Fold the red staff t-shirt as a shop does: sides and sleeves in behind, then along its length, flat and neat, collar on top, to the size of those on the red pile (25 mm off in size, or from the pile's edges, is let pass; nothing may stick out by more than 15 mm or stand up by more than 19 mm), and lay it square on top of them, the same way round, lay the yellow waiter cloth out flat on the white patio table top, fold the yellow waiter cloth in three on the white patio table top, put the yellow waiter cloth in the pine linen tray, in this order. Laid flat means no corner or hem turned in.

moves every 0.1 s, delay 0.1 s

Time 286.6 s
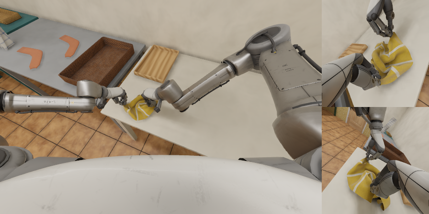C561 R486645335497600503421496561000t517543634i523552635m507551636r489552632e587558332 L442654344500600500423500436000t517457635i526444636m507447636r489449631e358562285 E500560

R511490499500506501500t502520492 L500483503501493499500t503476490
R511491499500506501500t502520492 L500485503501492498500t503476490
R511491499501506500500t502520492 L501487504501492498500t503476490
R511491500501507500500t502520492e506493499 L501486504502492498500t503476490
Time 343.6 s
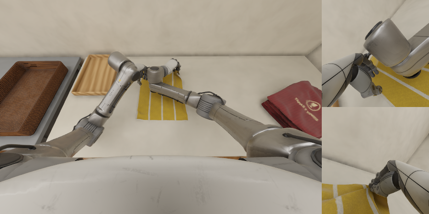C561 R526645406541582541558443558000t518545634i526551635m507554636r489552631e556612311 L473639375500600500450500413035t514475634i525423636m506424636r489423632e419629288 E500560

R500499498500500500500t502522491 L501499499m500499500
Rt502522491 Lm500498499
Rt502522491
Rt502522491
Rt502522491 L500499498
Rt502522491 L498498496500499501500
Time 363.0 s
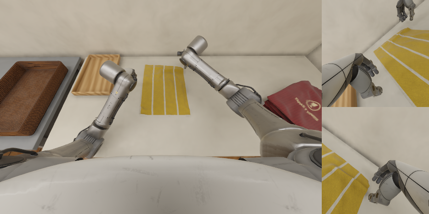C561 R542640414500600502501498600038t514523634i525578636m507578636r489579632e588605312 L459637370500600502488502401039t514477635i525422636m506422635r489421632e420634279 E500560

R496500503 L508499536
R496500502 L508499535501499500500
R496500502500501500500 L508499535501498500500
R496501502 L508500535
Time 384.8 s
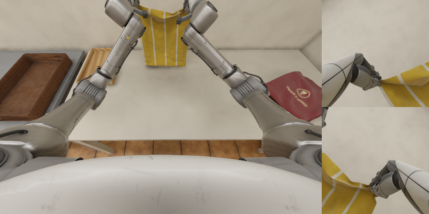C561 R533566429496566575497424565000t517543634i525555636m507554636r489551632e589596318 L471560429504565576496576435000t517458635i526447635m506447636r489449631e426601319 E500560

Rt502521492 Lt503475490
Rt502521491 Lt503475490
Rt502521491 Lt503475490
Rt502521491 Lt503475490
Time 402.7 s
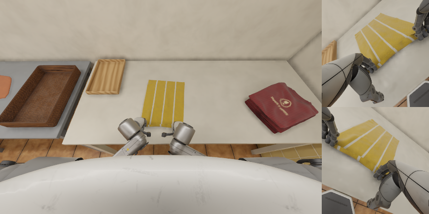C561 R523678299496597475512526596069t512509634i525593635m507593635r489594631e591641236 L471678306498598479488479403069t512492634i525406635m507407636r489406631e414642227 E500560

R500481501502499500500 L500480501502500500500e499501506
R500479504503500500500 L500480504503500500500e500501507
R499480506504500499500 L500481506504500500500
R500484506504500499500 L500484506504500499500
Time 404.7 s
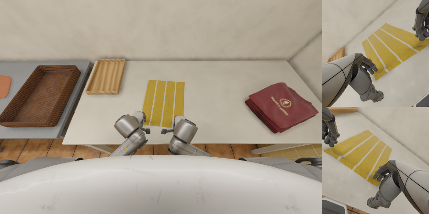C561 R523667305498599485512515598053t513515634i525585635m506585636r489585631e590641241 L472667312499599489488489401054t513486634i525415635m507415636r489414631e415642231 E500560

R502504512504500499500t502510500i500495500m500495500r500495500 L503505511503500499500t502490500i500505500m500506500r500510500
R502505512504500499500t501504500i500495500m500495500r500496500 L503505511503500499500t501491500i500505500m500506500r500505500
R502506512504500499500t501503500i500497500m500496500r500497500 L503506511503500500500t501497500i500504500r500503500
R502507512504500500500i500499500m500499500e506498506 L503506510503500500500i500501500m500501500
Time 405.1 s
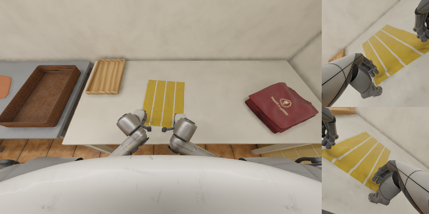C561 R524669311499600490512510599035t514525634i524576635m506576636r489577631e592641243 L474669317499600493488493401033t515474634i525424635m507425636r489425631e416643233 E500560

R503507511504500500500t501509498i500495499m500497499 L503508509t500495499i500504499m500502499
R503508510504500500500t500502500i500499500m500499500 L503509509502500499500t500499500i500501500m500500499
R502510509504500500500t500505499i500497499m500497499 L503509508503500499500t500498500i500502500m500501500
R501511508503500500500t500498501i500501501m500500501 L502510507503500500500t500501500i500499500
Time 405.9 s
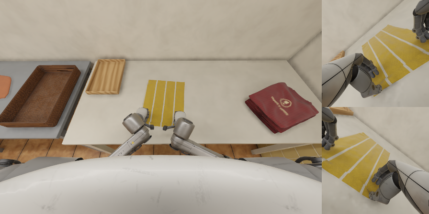C561 R526678319500600498512501599029t515528634i525573636m506574635r489574631e594639244 L476678325500600499488499401030t515472634i525426635m507427636r489426631e416643235 E500560

R500504501 L500503501
L500501500501500500500
R500500499
hold
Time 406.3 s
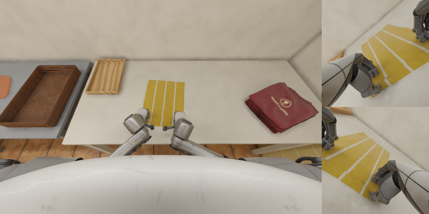C561 R526680320500600500512500599030t515528634i525573636m506574635r489574631e594640244 L476680326500600500488500401030t515472634i525426635m507427636r489426631e416643235 E500560

hold
R500502500502501500500 L500502499501500500500
R500504500503501499500 L500504499502500500500
R499504499503500499500 L499504499502500500500
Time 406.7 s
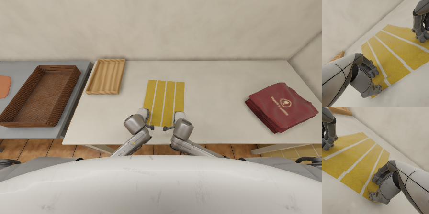C561 R526681320501600502513498599030t515528634i525573636m506574635r489574631e594640243 L476681326500600501488501401030t515472634i525426635m507427636r489426631e416643234 E500560

R499503499503499500500 L499504499
R500502499 L500502499501500500500
hold
hold
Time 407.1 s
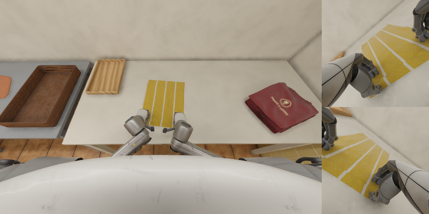C561 R526682320501600504512495599030t515528634i525573636m506574635r489574631e594640242 L476682326500600503488503401030t515472634i525426635m507427636r489426631e416643233 E500560

hold
R500500499 L500500499
R500501499 L500501499
R500502499 L500502499
R500502499 L500502499
R500502499 L500502500
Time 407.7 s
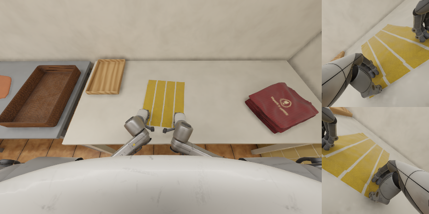C561 R526683320501600504512495599030t515528634i525573636m506574635r489574631e594640242 L476683326500600503488503401030t515472634i525426635m507427636r489426631e416643233 E500560

R500503500 L500502500
hold
R500502500
Lt500500501
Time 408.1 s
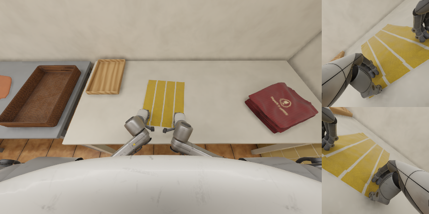C561 R526683321501600504512496599030t515528634i525573636m506574635r489574631e594640243 L476683326500600503488503401030t515473634i525426635m507427636r489426631e416643234 E500560

L499502499
R500502499
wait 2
R500502499t499496500i500504499m500503500r500503500 Lt499503500i500497501m500496500r500497500
R500502497t499491500i500507499m500507500r500507500 L499502497t499508500i500493501m500493500r500493500
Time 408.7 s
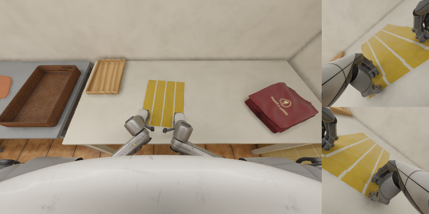C561 R526683321501600504512496599030t515528634i525573636m506574635r489574631e594640242 L476683326500600502488502401030t515472634i525426635m507427636r489426631e416643234 E500560

R499501496t498486500i500510500m500510500r500510500 L499502496t498513500i500491501m500490500r500490500
R499501495t497481500i500511500m500511500r500511500 L499501495t497519500i500489500m500489500r500489500
R500502494t497479499i500511500m500511500r500511500 L499502495t496523499i500489500m500489500r500489500
R500502494t497478499i500511500m500511500r500511500 L499502495t497522498i500491499m500491500r500491500
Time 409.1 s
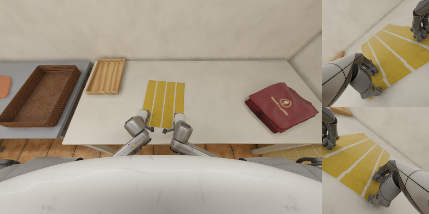C561 R526683319501600504512496599054t513516634i525585635m506586635r489586631e594640241 L476683325500600502488502401052t513483634i525415636m507414636r489414631e416643232 E500560

R500502495t497482499m500507500 L499502495t497517498
R500502495t498488499 L500501496
R500502495 L500501496t500498501i500502500m500501500r500502500
R500502495t500499500 L499502496t501486501i499507500m500503499r500506500
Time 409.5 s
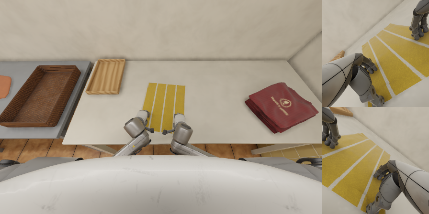C561 R526683318501600504512496599081t510497633i525594635m506594635r489595631e594640240 L476683324500600503488503401075t511500633i525408635m507409635r489407631e416643231 E500560

R500502495t500502501 L499502495t501477500i499511499m500506499r500507500
R500502495t501504501 L499502495t501475499i499510499m500506499
R500502496t501505501 L500502497t501481499i500507500m500506500r500505500
R500503496t501505500 L500502497t500490499i500505500m500506500r500507500
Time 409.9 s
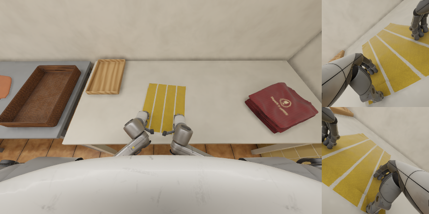C561 R526683317501600504512496599077t510501633i525594635m506594635r489595631e594640239 L475683322500600502488502401048t513481633i524419634m507415634r489414631e415642230 E500560

R499503496t501505500 L500502497t499497500m500506500r500509500
R499503495t501505500 L500501497t499499500m500505500r500509500
L500501497t499501501r500507500
R500503498501501500500t501503501 Li501501501m500502501r500505500
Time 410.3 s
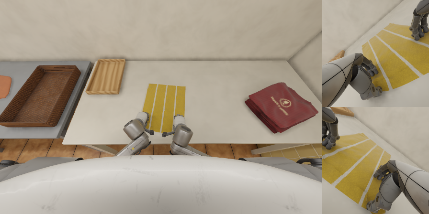C561 R525683315501600503511496599073t511505633i525594635m506594635r489595631e594640238 L475683321500600502488502401037t514476633i524423634m507422634r489424631e415642229 E500560

Rt500503501 Lm500502501r500503500
Lr500503500
Rt501503501 Li500502500m500502500r500503500
Lt499505501i500495500m500494500r500490500
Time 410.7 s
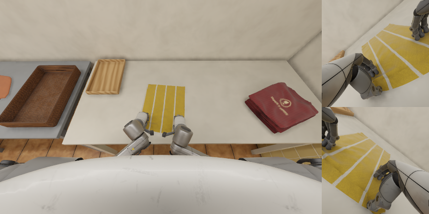C561 R525683315501600503512497599072t511506634i525594635m506594635r489595631e594640238 L475683321500600503488503401035t514476633i525424635m507424635r489429631e415642229 E500560

Rt501504500 Lt498510501i500491500m500490500r500490500
Lt498515500i500488500m500488500r500484500
Lt497520500i500488500m500489500r500488500
R500503499 Lt497520499m500492500r500489500
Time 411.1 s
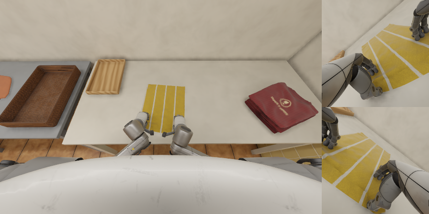C561 R525683315501600503512497599072t511506634i525594635m506594635r489595631e594640238 L476683321500600503488503401053t513483634i525414635m507414635r489415632e415642229 E500560

Lt498516499
Rt501504501
hold
Lt500501500
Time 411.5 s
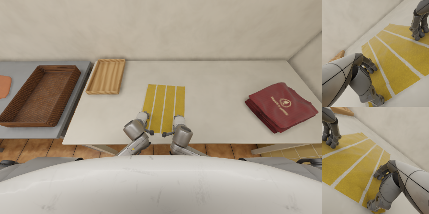C561 R525683315501600503512497599072t511507634i525594635m506594635r489595631e594640238 L476683321500600503488502401075t511499633i525408635m507408635r489407631e415642229 E500560

R500503499t501505500 Lt500499500
Lt500497500
L499501499t501496500
Lt501495501m499499500
Lt501495501
Lt501494501
Lt501493500
Lt501492500m501500500
Ri500498500m500498500r500497500 Lt501492500
R500501500t501507500i500494500m500494500r500494500 L500500500t501493500
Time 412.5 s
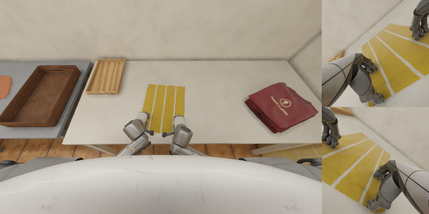C561 R525683315501600503512497599070t512508634i525594635m506594635r489595631e594640238 L475683321500600502488502401069t511493634i525408635m506407635r489407631e415642229 E500560

R500499500t502510500i500491500m500491500r500491500 L500497500
R500495499t502511500i500489500m500489500r500489500 L499493500
R500490498t500505500i500497500m500499500r500494500 L499490499t500501500
R500487498t501513498i500493499m500496499r500495500 L500487498t499503500
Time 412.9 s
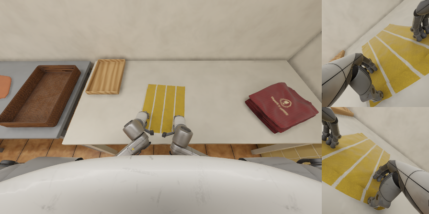C561 R525681314501600504512496599050t513518634i525584635m506584635r489584631e594640237 L475681321500600502488502401063t512487634i525408635m507407635r489407631e415642228 E500560

R500486497499499500500t501521496i499489498m500494498r500496500 L500486496499500500500
R499487495498498500500t500498500i500498500m500498500r500499500 L499487494498501500500
R498489494496498500500t499492502m500499501 L499489492496502500500t500501500
R497491493495498500500 L499491490495502501500t500501500
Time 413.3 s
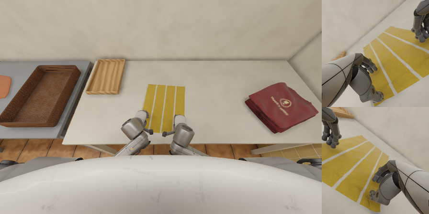C561 R525676313500600502510498599036t515527633i524578635m506581634r489581631e593640238 L475676319500600501487501401066t512490634i525408635m507407635r489407631e415642229 E500560

R496493492495498500500e499500506 L498492490495503501500
R497494491495498500500 L498494490495503501500
R497495491494497501500 L498495490495502501500
R497496491494497501500 L498496489494502501500
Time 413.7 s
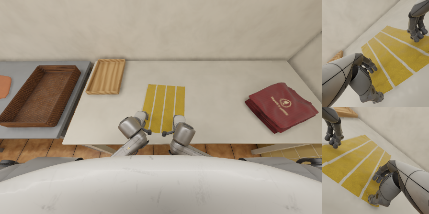C561 R523673309500600494507506600045t514520634i525581635m506581635r489582631e593640239 L474673315499600493483493402067t512491634i525408635m507407635r489407631e414642230 E500560

R497497492495498500500 L499497489494503501500
R497498493495498500500 L499498490495502500500
R497499494495498500500 L499498492496502500500
R498499495 L499499495
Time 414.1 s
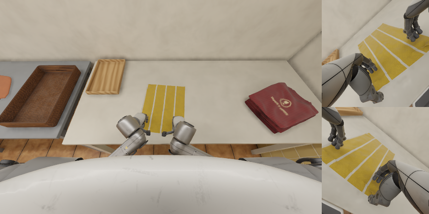C561 R522672306500599486504514599045t514520634i525581635m506581635r489582631e592641240 L474672310498599485480485403067t512491634i525408635m507407635r489407631e413642231 E500560

R499499497499499500500 L499499497
L500500497499500501500
L500500498
hold
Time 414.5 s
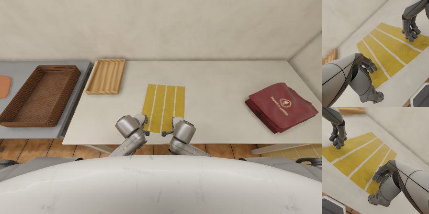C561 R522672305500599484502516599045t514520634i525581635m506581635r489582631e592641240 L473672309496599484479483404067t512491634i525408635m507407635r489407631e413642231 E500560

L500499500
hold
hold
hold
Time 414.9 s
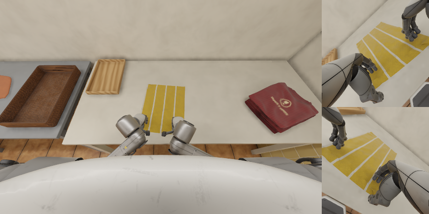C561 R522672305500599484502516599045t514520634i525581635m506581635r489582631e592641240 L473672309496599483479483404067t512491634i525408635m507407635r489407631e413642231 E500560

hold
hold
hold
hold
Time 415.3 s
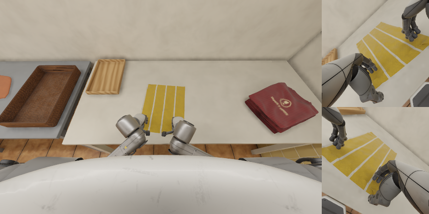C561 R522672305500599484502516599045t514520634i525581635m506581635r489582631e592641240 L473672309496599484479483404067t512491634i525408635m507407635r489407631e413642231 E500560

hold
hold
hold
hold
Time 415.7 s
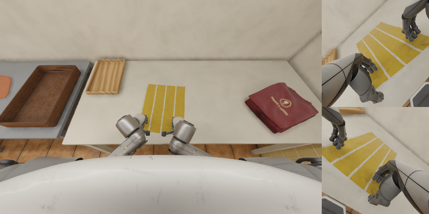C561 R522672305500599484502516599045t514520634i525581635m506581635r489582631e592641240 L473672309496599484479483404067t512491634i525408635m507407635r489407631e413642231 E500560

hold
hold
hold
hold
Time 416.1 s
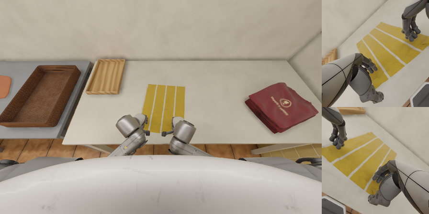C561 R522672305500599484502516599045t514520634i525581635m506581635r489582631e592641240 L473672309496599484479483404067t512491634i525408635m507407635r489407631e413642231 E500560

hold
hold
hold
hold
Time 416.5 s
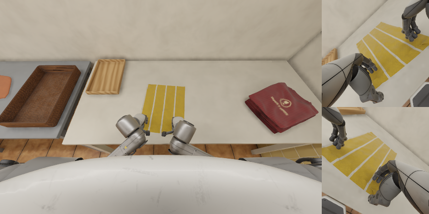C561 R522672305500599484502516599045t514520634i525581635m506581635r489582631e592641240 L473672309496599484479483404067t512491634i525408635m507407635r489407631e413642231 E500560

hold
hold
hold
hold
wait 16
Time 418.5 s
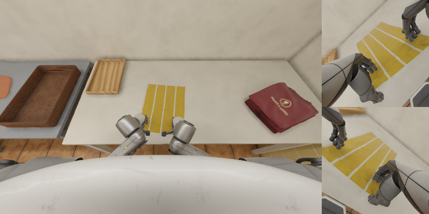C561 R522672305500599484502516599045t514520634i525581635m506581635r489582631e592641240 L473672309496599484479483404067t512491634i525408635m507407635r489407631e413642231 E500560

hold
hold
hold
hold
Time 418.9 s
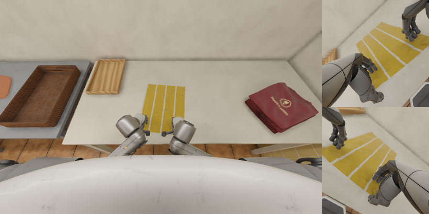C561 R522672305500599484502516599045t514520634i525581635m506581635r489582631e592641240 L473672309496599484479483404067t512491634i525408635m507407635r489407631e413642231 E500560

hold
hold
hold
hold
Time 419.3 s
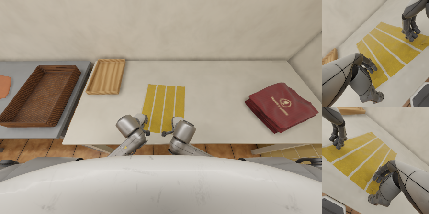C561 R522672305500599484502516599045t514520634i525581635m506581635r489582631e592641240 L473672309496599484479483404067t512491634i525408635m507407635r489407631e413642231 E500560

hold
hold
hold
hold
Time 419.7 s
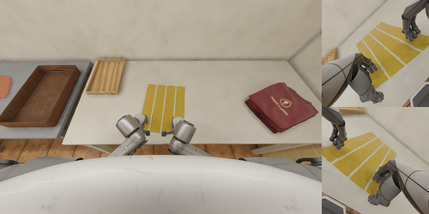C561 R522672305500599484502516599045t514520634i525581635m506581635r489582631e592641240 L473672309496599484479483404067t512491634i525408635m507407635r489407631e413642231 E500560

hold
hold
hold
hold
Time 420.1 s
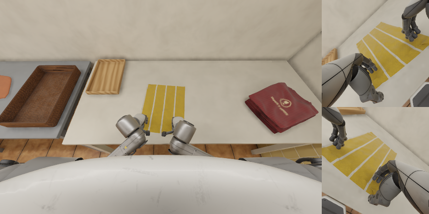C561 R522672305500599484502516599045t514520634i525581635m506581635r489582631e592641240 L473672309496599484479483404067t512491634i525408635m507407635r489407631e413642231 E500560

hold
hold
hold
hold
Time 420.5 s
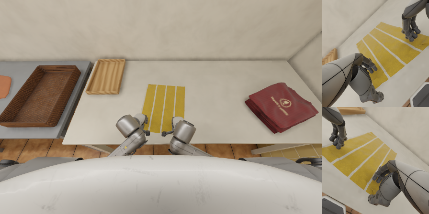C561 R522672305500599484502516599045t514520634i525581635m506581635r489582631e592641240 L473672309496599484479483404067t512491634i525408635m507407635r489407631e413642231 E500560

hold
hold
hold
hold
